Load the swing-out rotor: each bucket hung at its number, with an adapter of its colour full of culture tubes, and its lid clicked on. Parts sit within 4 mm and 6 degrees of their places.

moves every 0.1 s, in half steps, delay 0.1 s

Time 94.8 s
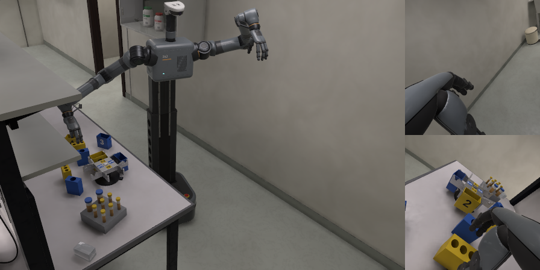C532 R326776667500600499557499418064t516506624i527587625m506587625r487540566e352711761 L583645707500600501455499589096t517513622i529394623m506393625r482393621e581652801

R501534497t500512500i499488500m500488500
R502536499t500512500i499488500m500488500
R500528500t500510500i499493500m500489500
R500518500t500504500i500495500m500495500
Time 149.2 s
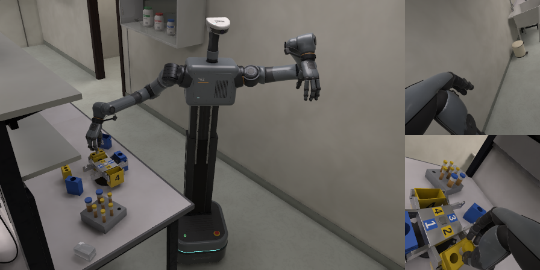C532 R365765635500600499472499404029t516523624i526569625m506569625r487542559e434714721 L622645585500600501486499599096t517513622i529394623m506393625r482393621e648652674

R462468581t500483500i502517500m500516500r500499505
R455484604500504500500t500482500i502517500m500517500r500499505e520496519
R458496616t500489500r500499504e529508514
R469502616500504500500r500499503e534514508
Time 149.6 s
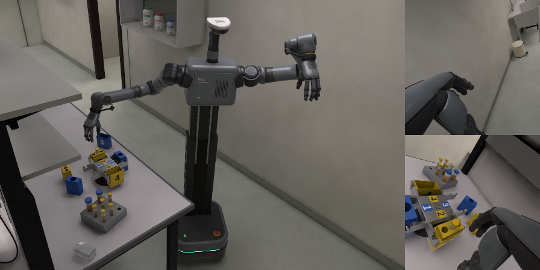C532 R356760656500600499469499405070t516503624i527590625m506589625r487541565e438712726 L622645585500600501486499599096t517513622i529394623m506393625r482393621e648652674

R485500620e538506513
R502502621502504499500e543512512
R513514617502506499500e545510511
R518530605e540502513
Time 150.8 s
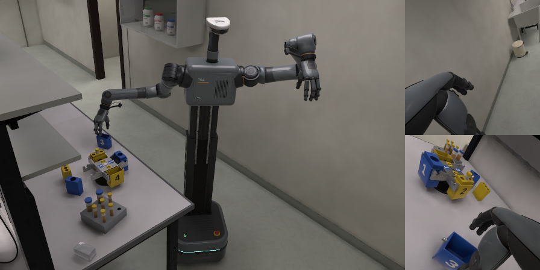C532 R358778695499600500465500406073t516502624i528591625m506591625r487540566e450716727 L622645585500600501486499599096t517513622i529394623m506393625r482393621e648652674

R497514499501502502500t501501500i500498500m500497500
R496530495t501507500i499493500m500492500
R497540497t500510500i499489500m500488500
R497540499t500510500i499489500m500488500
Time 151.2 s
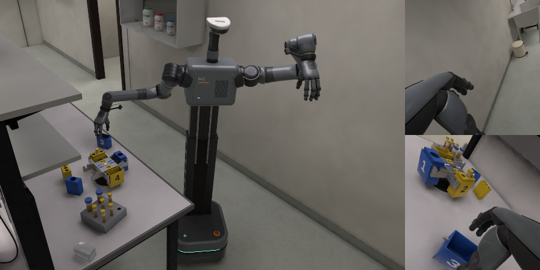C532 R357783695499600500464500407060t517508624i527584625m506584625r487540566e450718726 L622645585500600501486499599096t517513622i529394623m506393625r482393621e648652674

R500530500t500510500i499489500m500493500
R501516502t500509500i500495500m500494500
R500508500t500499500i500499500m500498500
Rt501507499i500495499m500494498r500500499
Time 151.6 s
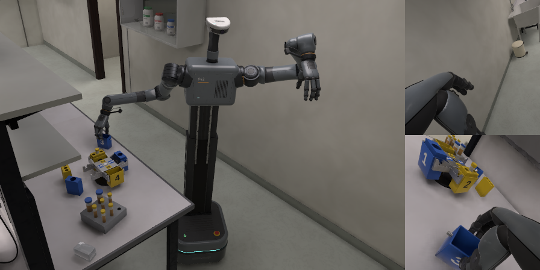C532 R357787695499600500464500407044t517516624i526576625m506576625r487540566e449719724 L622645585500600501486499599096t517513622i529394623m506393625r482393621e648652674

Rt501518497i499489498m500489497r500500497
Rt502524494i499488497m500488496
Rt501520496i499490498m500490497r500500497
Rt501521496i499487498m500487497r500500497
R501496502t501518497i499489499m500488498r500500497
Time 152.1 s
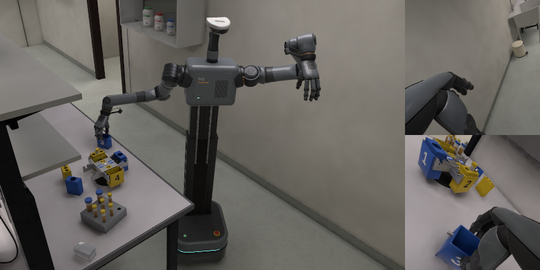C532 R357788695499600500464500407040t517517624i526574625m506574624r487540562e449719724 L622645585500600501486499599096t517513622i529394623m506393625r482393621e648652674

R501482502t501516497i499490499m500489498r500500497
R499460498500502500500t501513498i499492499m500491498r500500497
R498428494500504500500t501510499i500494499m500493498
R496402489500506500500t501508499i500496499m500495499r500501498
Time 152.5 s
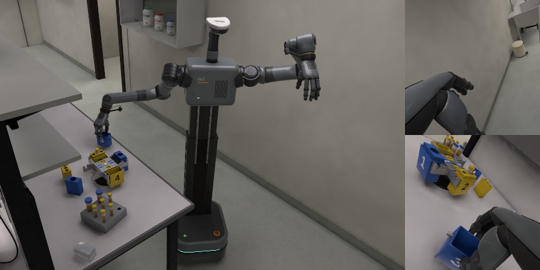C532 R357779694499600501462500407041t517515624i526573625m506573625r487540559e451717727 L621645585500600501486499599096t517513622i529394623m506393625r482393621e648652674

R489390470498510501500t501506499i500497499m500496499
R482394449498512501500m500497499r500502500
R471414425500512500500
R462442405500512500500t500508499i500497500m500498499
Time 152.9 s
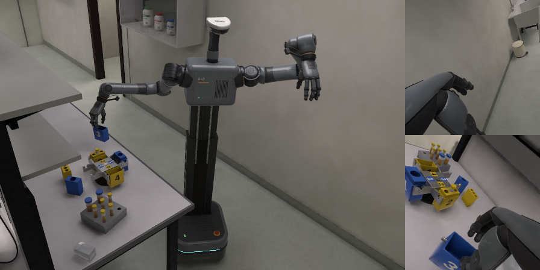C532 R353757684498600500455499411034t517520623i526571624m506571624r487542558e447713729 L622645585500600501486499599096t517513622i529394623m506393625r482393621e648652674

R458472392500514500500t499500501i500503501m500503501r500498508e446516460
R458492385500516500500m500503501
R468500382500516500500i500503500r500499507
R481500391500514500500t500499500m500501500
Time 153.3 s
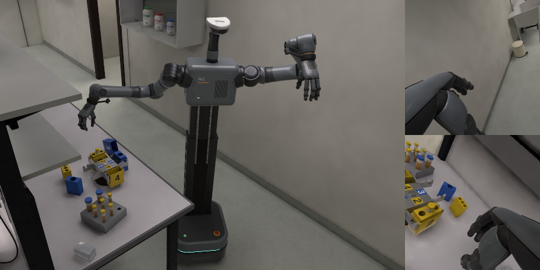C532 R344753659499600500445500416036t517520624i526573625m506573625r487540566e436717719 L621645585500600501486499599096t517513622i529394623m506393625r482393621e648652674

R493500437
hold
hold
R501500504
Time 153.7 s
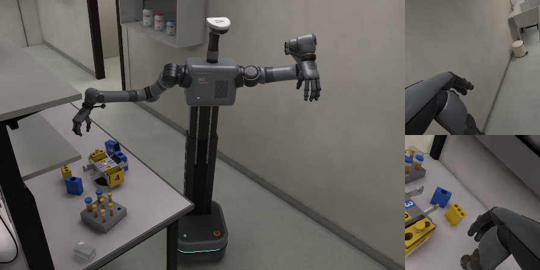C532 R344753651499600501442500418037t517520624i526574625m506573625r487540567e433718715 L622645585500600501486499599096t517513622i529394623m506393625r482393621e648652674

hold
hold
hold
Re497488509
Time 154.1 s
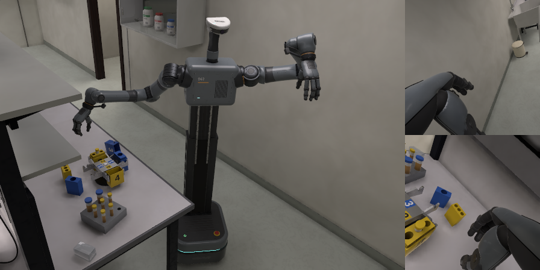C532 R344753651499600500442499418037t517520624i526574625m506573625r487540567e433718715 L622645585500600501486499599096t517513622i529394623m506393625r482393621e648652674

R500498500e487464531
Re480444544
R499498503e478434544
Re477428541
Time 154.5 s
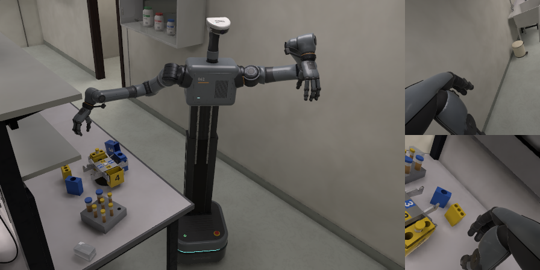C532 R344753651499600501443500418037t517520624i526574625m506573625r487540567e429708723 L622645585500600501486499599096t517513622i529394623m506393625r482393621e648652674

Re477428534
Re477426526
R506504500501500504500t500495500i500505500m500505500e489448520
R521516502505500509500t500490500i501510500m500511500e513492515
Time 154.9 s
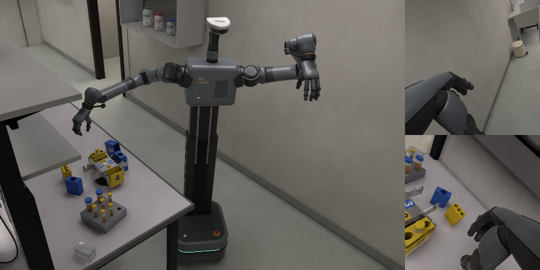C532 R344754651498600501442500418039t517519624i526575625m506575625r487540567e425693729 L622645585500600501486499599096t517513622i529394623m506393625r482393621e648652674

R542530502514500519500t500485500i501515500m500515500e536524516
R561544502522500531500t500487500i501512500m500512500e559548515
R574548502528500542500e580570509
R575546504531500547500
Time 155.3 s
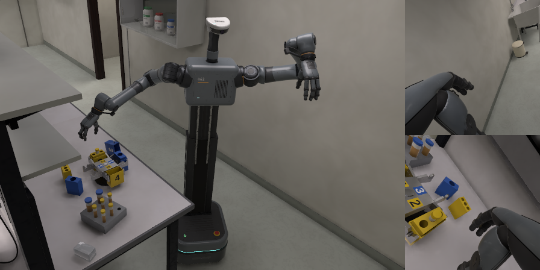C532 R357763652472594519442499418070t517503624i528590625m506590625r487540567e437703732 L622645585500600501486499599096t517513622i529394623m506393625r482393621e648652674

R571544507533500546500i500501500
R569542514536500548500
R568538525536500549500
R569532535536500549500e594522494
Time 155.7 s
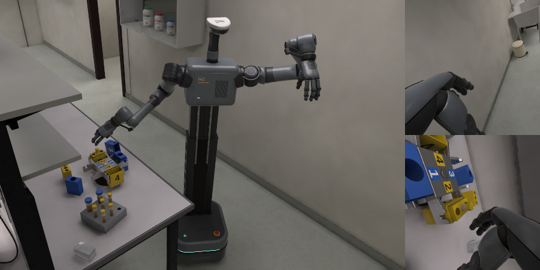C532 R372771657442571540442499418072t516502624i528591625m506591625r487540567e461718729 L622645585500600501486499599096t517513622i529394623m506393625r482393621e648652674

R570524551536500548500e557482520
R563514560533500544500e519460536
R546510553522498531500e496460533
R526512536514498517500e480470523
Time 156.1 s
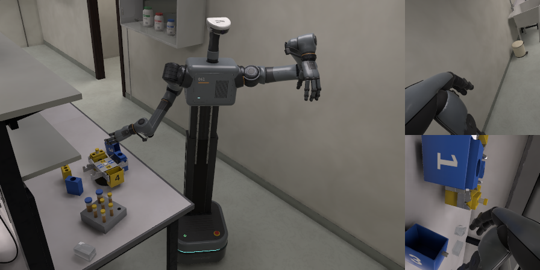C532 R383772667426545550443498418072t516502624i528591625m506591625r487540567e467712734 L622645585500600501486499599096t517513622i529394623m506393625r482393621e648652674

R508520519e468484510
R498524507503502501500e465494501
R498516501e479500498
hold
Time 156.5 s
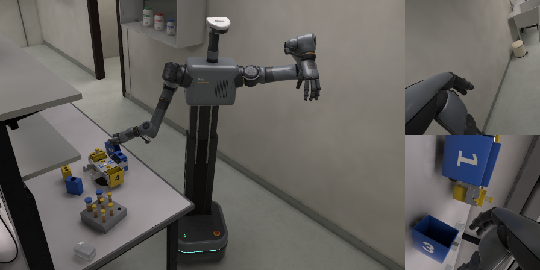C532 R384776669425541551443499418072t516502624i528591625m506591625r487540567e461710735 L621645585500600501486499599096t517513622i529394623m506393625r482393621e648652674

hold
hold
hold
R498518501t500501500i500499500m500499500e482500497
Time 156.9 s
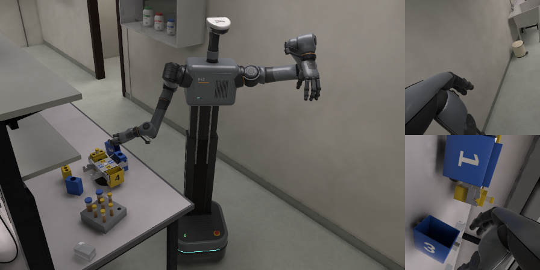C532 R384776669425541552443499418072t516502624i528591625m506591625r487540567e461710735 L622645585500600501486499599096t517513622i529394623m506393625r482393621e648652674

R498536501499500498500t500505500i500495500m500495500e463500495
R499550503e450502488
R499556503t500505500i500496500e459510483
R498550501499500498500t500506500i500497500m500497499r500500499e480518481
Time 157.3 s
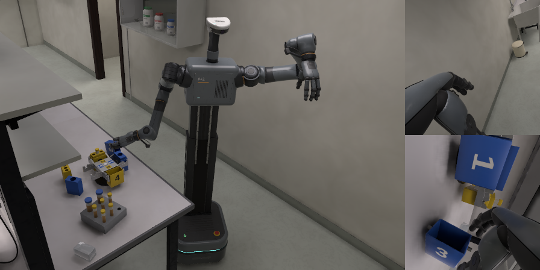C532 R384786670425542551443499418062t517507624i527586625m506586625r487540567e453711733 L622645585500600501486499599096t517513622i529394623m506393625r482393621e648652674

R500542500t500501500i500499500m500499500r500499500e493518483
R502534499r500499500
R502526499t500499500r500500501
R500516500r500501500
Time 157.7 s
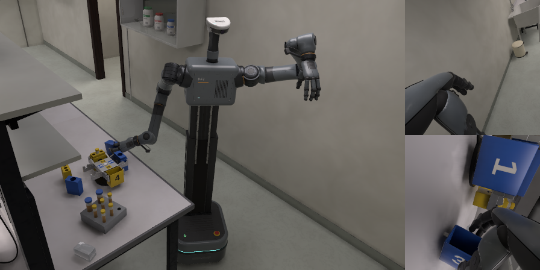C532 R384794670425542551443500418060t517509624i527585625m506585625r487540567e451714730 L622645585500600501486499599096t517513622i529394623m506393625r482393621e648652674

R500506500
hold
hold
Rt500503500i500497500m500497500
Rt500508500i499492500m500491500
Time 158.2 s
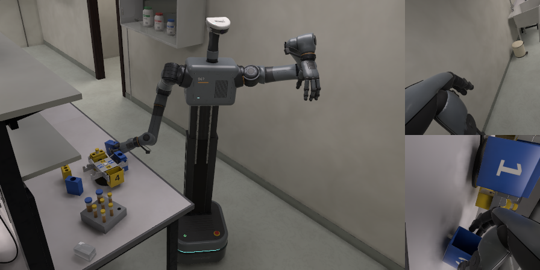C532 R384795670425542551443500418058t517509624i527584625m506584625r487541567e451715729 L622645585500600501486499599096t517513622i529394623m506393625r482393621e648652674

Rt500501500i500499500m500499500
Rt501509500i500496500m500496499r500500499
Rt500501500m500497500r500499500
Rt500504500i500495500m500495500
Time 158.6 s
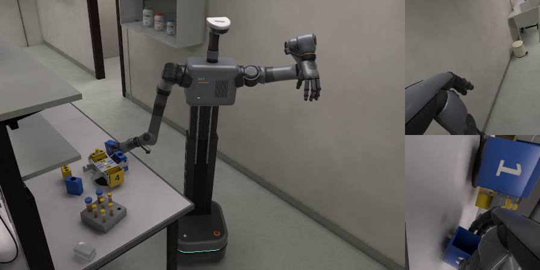C532 R384795670425542551443500418047t517516624i527579625m506579625r487541566e451715729 L622645585500600501486499599096t517513622i529394623m506393625r482393621e648652674

Rt500504500i500495500m500495500
Rt501511498i500495499m500495498r500500499
Rt502522495i499491498m500491497r500500497
Rt502527494i499489498m500489497
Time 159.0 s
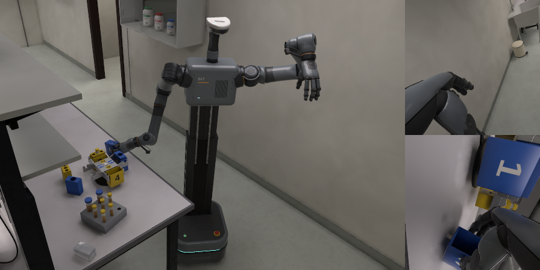C532 R384795669425542551443500418041t517519623i526576624m506576624r487540565e451715729 L622645585500600501486499599096t517513622i529394623m506393625r482393621e648652674

Rt502523495m500489497r500500497
Ri499488498m500488497r500500497
Rt501519496i499489498m500489497r500500497
Rt501518497m500490498r500500497
Rt501516497i499491499m500491498r500500497
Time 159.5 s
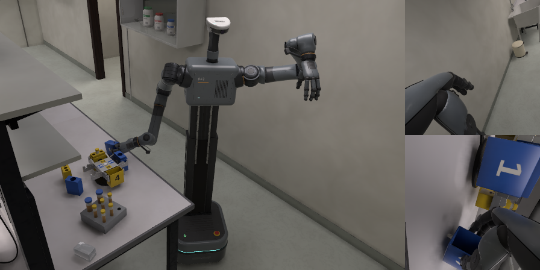C532 R384795669425542551443500418041t517519624i526576624m506576624r487540561e451715729 L622645585500600501486499599096t517513622i529394623m506393625r482393621e648652674

R501496502t501515497
R501482502t501515497i499493499m500492498r500501498
R498460501t501514497m500493498
R498428501497502499500t501513498r500501499
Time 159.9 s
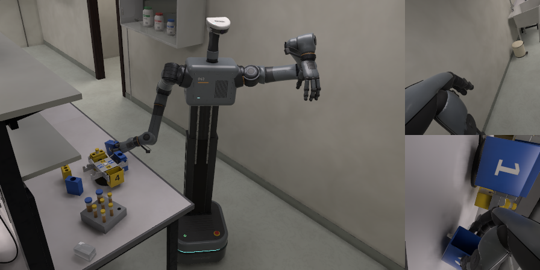C532 R384791670426543551443500418041t517518623i526576625m506576624r487541558e452712731 L621645585500600501486499599096t517513622i529394623m506393625r482393621e648652674

R496402499494502495500r500501499
R479388494490502488500r500501499
R457388490488504481500t500514497r500501499e529468527
R426402485482504476500t500515498i499491499m500496500r500501499e512486511
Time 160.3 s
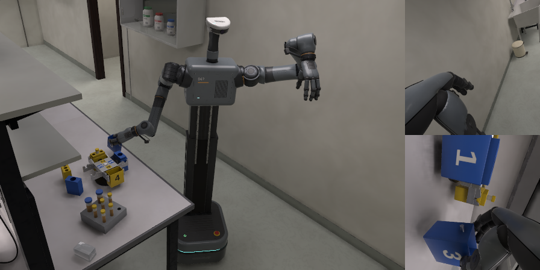C532 R381771669430551550442499419039t517519624i526576624m506573624r487542557e456703739 L622645585500600501486499599096t517513622i529394623m506393625r482393621e648652674

R402424480479504473500t501512498m500498500e474498496
R387450472476504470500t501509499i499491499e452522475
R380472470473506467500t502506499i499492499m500501500e447542456
R379486466472508465500t501504499i499493499m500502500e435552439
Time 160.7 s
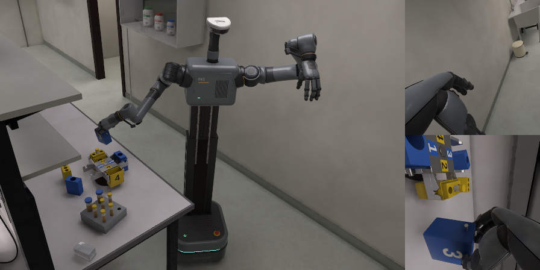C532 R359757664446573542439500421036t516521623i526578625m506569623r486543556e447707734 L622645585500600501486499599096t517513622i529394623m506393625r482393621e648652674

R384494456470506465500t501504499i499494499m500503501r500500501e424552423
R403496432468506464500t501503499r500500502e414534418
R430496409468508464500t501505500i499493499m500501501e410512419
R471496394468508466500t501507499e431508425
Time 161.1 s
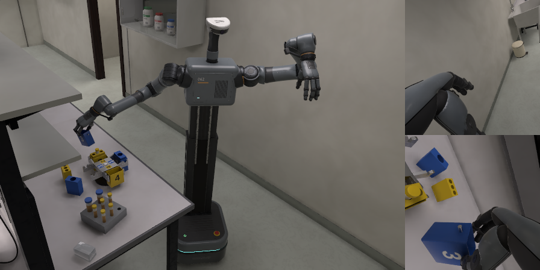C532 R336757648474594523434500425037t517520623i526575624m506572624r486543558e429714717 L621645585500600501486499599096t517513622i529394623m506393625r482393621e648652674

R511498388468508466500t500509499i500494500m500498500e459514435
R540500391469508468500t499497501i500502501m500502501r500499507
R556500397470506470500t499494501
R556500418476504476500
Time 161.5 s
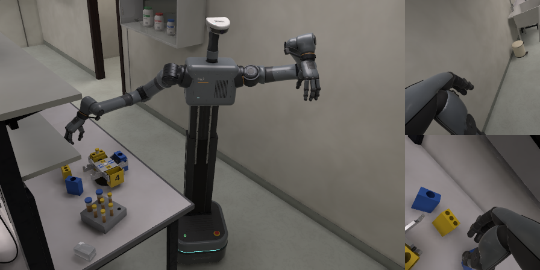C532 R341756626496600503431500428031t517524623i526572625m506572625r487542562e423718704 L622645585500600501486499599096t517513622i529394623m506393625r482393621e648652675

R531500459488502487500m500501500r500499503
R508502491
hold
R499500503
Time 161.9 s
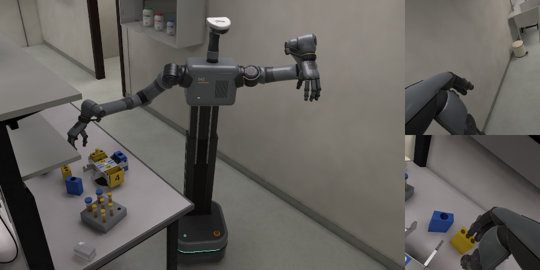C532 R347756618505600495430500429037t516520624i526574625m506573625r487541566e423720702 L622645585500600501486499599096t517513622i529394623m506393625r482393621e648652674

hold
hold
hold
B500500501
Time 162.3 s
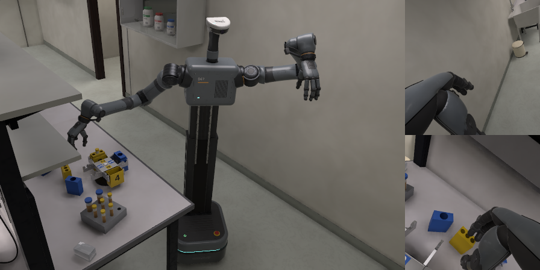C532 R347756618505600495430500429037t516520624i526574625m506574625r487540566e423720702 L622645585500600501486499599096t517513622i529394623m506393625r482393621e648652674

B498500505
B495500512
B491500522
R503498501 L502498506 B487500531
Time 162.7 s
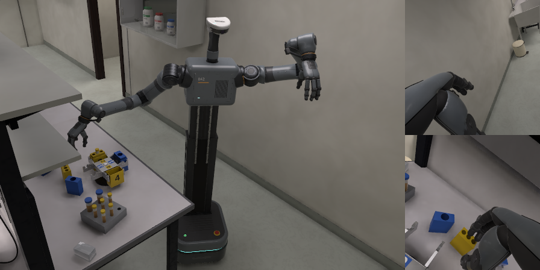C532 R349757615505600495431500427037t516520624i526574625m506574625r487540566e423720701 L624645588500600501483499599096t517513622i529394623m506393625r482393621e649652681

B484499538
L502498508 B481499545
R500498500 L502500506 B479499550
B476499555
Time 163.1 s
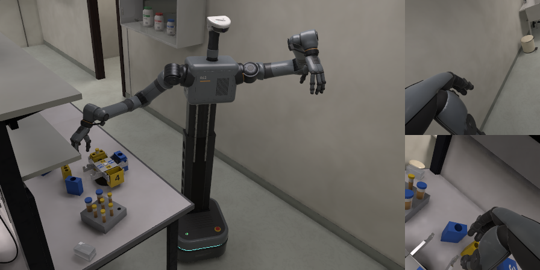C532 R361756600505600496442500418037t516520624i526574625m506574625r487540566e422720696 L637645613500600501469499595096t517513622i529394623m506393625r482393621e648652706

B473498562
L499498503 B471498568
R501500502 B469498571
B468498573
